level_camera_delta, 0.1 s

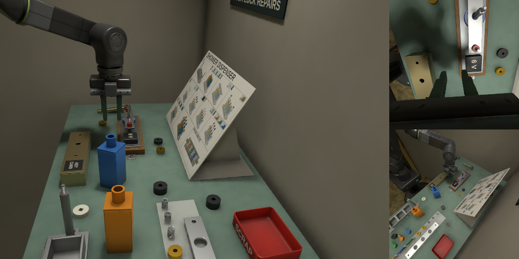R -218 387 825, -1 100 -1, 97 1 23, 29. Camera 498, 3 45 89, 100 -8 0

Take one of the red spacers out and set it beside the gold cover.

R531499540501500500500
